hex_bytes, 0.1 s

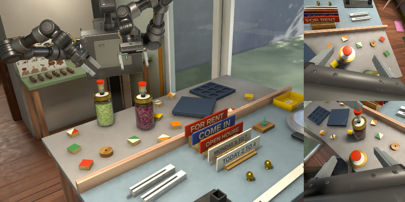R -308 431 1359, 67 74 -4, -6 0 -100, 106. L -108 413 1326, 16 74 -66, -97 0 -23, 110. Base. Camera 737, -3 41 91, 100 6 0

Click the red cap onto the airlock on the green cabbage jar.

8B08027597FD80B7FE003800800800800800800000800800800
